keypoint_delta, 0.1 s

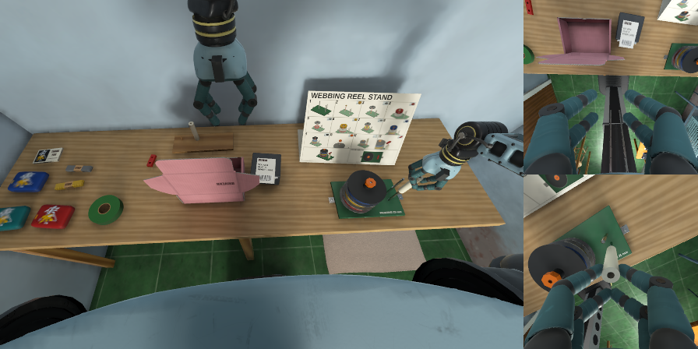R 502 607 316, -3 100 -4, 90 1 -43, 14, tips 19 -15 131, 19 16 131, -19 6 128, -19 -5 128. L -66 307 317, 1 99 -12, 100 0 6, 36, tips 18 26 131, 19 -26 131, -19 -26 131, -19 26 131. Base. Camera 1603, 0 87 50, 100 0 0

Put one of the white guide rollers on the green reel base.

R500540500513501495488500507t500517493i500474487m500485492r500515491 L500500500505500501496500500t500500500i500500500m500499500r500501500 B500500500
